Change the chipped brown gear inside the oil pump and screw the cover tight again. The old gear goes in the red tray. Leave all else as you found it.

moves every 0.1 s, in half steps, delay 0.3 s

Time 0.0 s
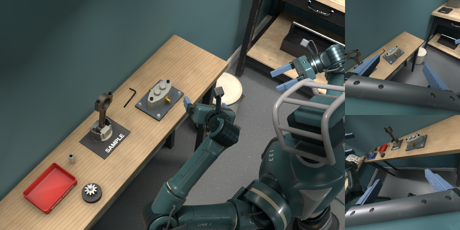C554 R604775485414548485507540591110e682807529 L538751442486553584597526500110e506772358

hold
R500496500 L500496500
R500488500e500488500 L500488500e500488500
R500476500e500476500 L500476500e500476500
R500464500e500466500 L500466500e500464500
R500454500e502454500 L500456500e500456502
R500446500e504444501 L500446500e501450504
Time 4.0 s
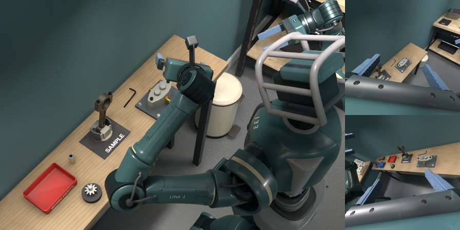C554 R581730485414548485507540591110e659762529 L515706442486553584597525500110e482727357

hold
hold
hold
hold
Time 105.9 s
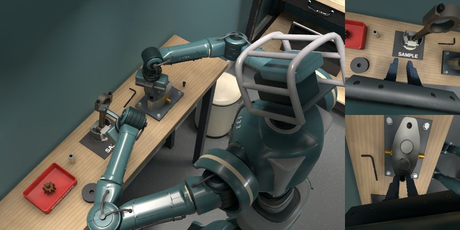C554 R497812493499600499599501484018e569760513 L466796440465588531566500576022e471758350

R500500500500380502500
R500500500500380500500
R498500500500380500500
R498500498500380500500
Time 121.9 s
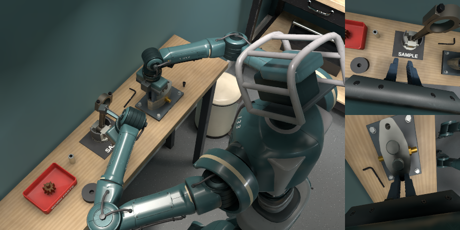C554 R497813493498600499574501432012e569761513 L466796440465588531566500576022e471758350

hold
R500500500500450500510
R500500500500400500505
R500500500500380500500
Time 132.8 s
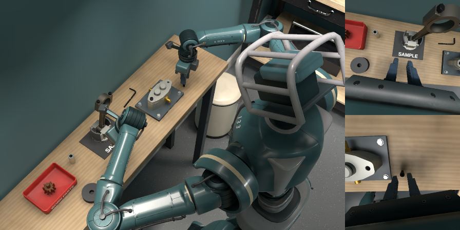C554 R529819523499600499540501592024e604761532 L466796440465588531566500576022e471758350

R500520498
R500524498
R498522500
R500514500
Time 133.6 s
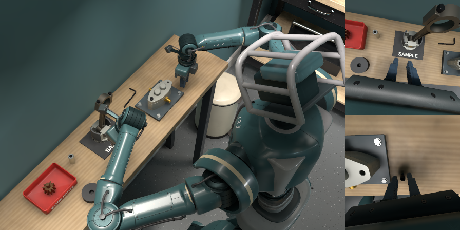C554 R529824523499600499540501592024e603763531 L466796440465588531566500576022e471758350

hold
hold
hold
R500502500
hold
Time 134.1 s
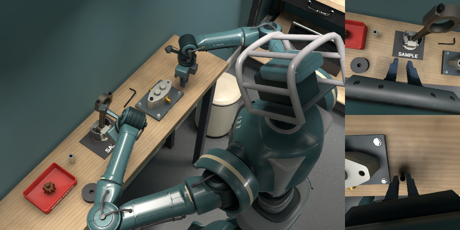C554 R529825523499600499540501592015e603764531 L466796440465588531566500576022e471758350

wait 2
R500490500500496500500
R500478500500486500500
R500468500500456502500
R500464500500424500500
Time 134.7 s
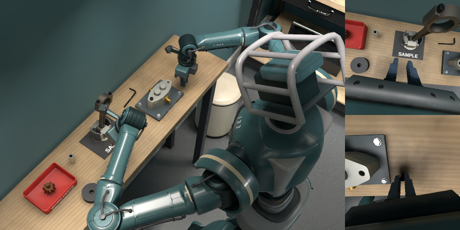C554 R529825523500600499540501592012e603764531 L466796440465588531566500576022e471758350

R500462500500410500500
R500464500500408500500
R500464500500408500500
R500464500500406500500
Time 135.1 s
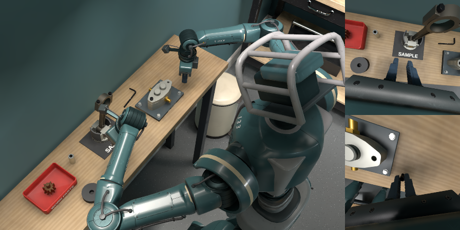C554 R529818523499600499502501600012e604761532 L466796440465588531566500576022e471758350

R498468498500406500500
R493472497500406500500
R485478492500406500500
R478482489500408500500
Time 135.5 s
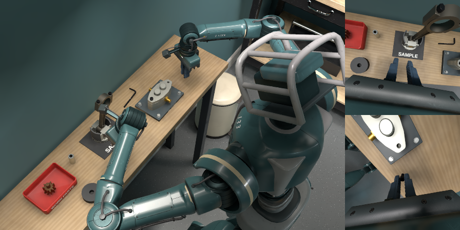C554 R529810523499600499439500579012e603757532 L466796440465588531566500576022e471758350

R471490486500408500500
R465496483500408502500
R463500482500408502500
R461500482502406502500
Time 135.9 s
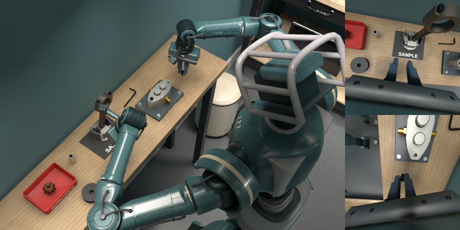C554 R525806521500600499402500522012e600754531 L466796440465588531565500576022e471758350

R460500480502406500500
R463500482502408500500
R473502486500408500500
R485506492500406500500
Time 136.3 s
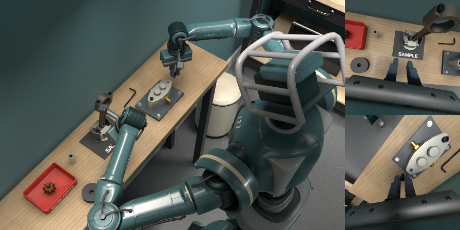C554 R517805517499600500411499455012e593754529 L466796440465588531565500576022e471758350

R493508497500406500500
R498510498500414500500
R500508500500444500500
hold
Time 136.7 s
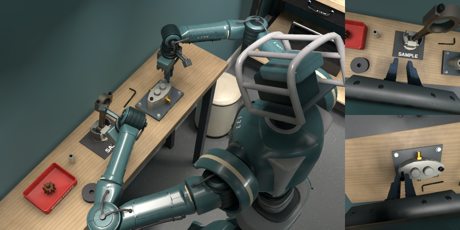C554 R512806515499600500458499409012e587753526 L466796440465588531566500576022e471758350

hold
hold
R502502500
R502504502
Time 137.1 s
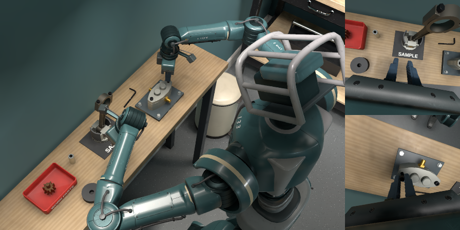C554 R512807515499600500490499400012e587754526 L466796440465588531566500576022e471758350

R502508502
R500512500
R500518498
R498520500
R500514500
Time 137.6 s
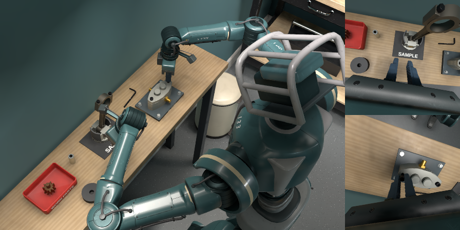C554 R512809515499600500490499401012e587754526 L466796440465588531566500576022e471758350

R500504500500498500500
R500500500
hold
R500500500500508500500
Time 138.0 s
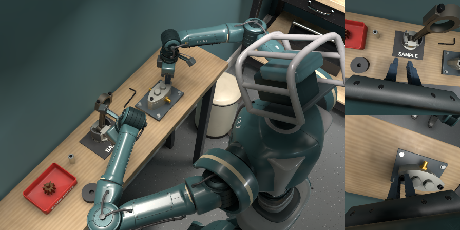C554 R512812515499600500490500400012e587756526 L466796440465588531565500576022e471758350

R500500500500550500500
R500500500500594500500
R500500500500616500500
R500500500500618500500
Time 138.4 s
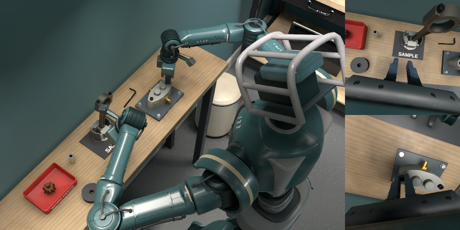C554 R512812515499600500485500401012e587756526 L466796440465588531566500576022e471758350

R500500500498618502500
R500500500498620502500
R500500500498618500500
R500500500500620500500
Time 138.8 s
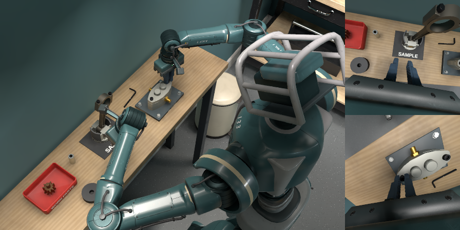C554 R512812515499600500417499444012e587757526 L466796440465588531566500576022e471758350

R500500500500622500500
R500500500500620500500
R500500500500618500500e500498500
R500502500498620502500
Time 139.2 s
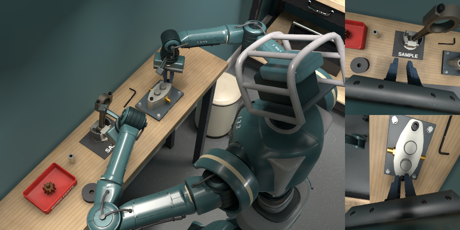C554 R512812515499600500404499528012e587758526 L466796440465588531566500576022e471758350

R500502500498620502500
R500502500500620500500
R500502500500618500500
R500502500500620500500
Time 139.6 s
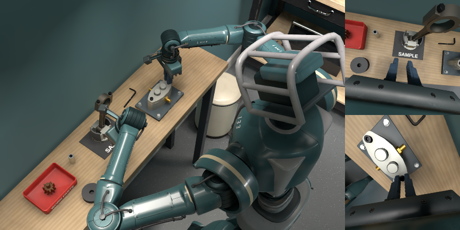C554 R512812515498600500460500592012e587758526 L466796440465588531566500576022e471758350

R500502500498620500500
R500502500498620500500
R500502500498618500500
R500502500500620500500
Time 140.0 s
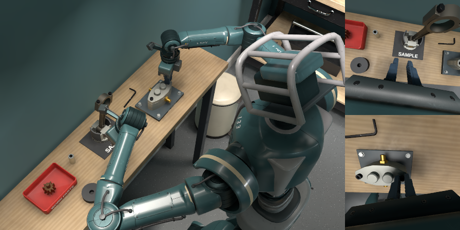C554 R512812515499600500545500589012e587760525 L466796440465588531566500576022e471758350

R500502500500620500500
R500502500500620500500
R500502500500620500500
R500502498498620502500
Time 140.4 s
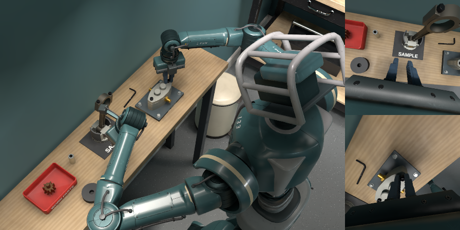C554 R512812515499600500597501522012e587761525 L466796440465588531566500576022e471758350

R500502498498618502500
R500502498498612500500
R500502498500572500500
R500502498500526500500
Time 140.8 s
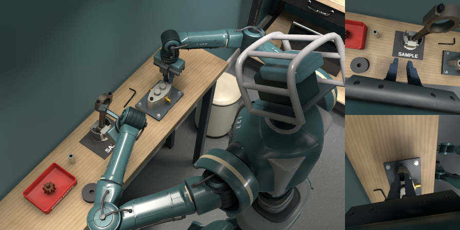C554 R512812515498600500580501440012e587763525 L466796440465588531566500576022e471758350

hold
hold
R500502498500450500510
R500502498500402498506
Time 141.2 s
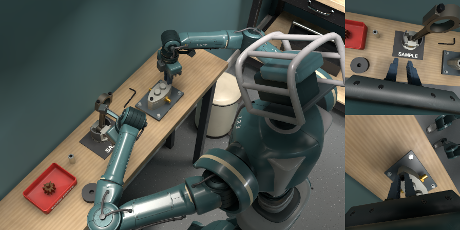C554 R512812515499600500547501412012e587765524 L466796440465588531566500576022e471758350

R500500500500380498500
R498498500500380500500
R500500502500380500500
R500500502500380500500
